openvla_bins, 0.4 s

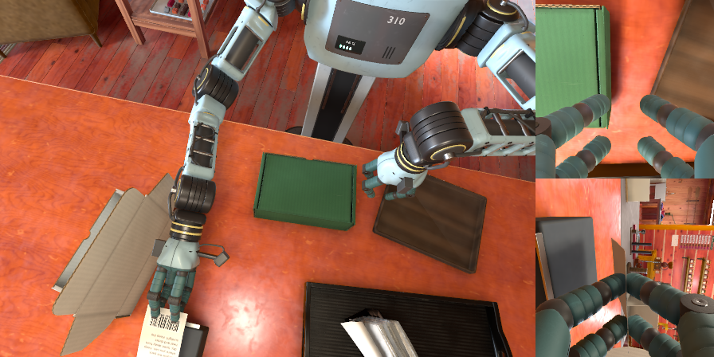R -185 245 524, -20 97 -13, -3 -14 -99, 0, tips 19 -4 130, 19 6 131, -19 7 130, -19 -3 130. L 246 18 617, -2 39 92, 99 14 -4, 21, tips 19 19 131, 19 -19 131, -19 -19 131, -19 18 131. Base. Camera 744, 2 -39 -92

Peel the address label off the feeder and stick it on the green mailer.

128 128 128 128 128 128 0 128 128 128 128 128 128 128 128 128 128 128 128 128 128 128 128 128 128 48 128 128 128 128 128 128 128 128 128 128 128 128 128 128 128
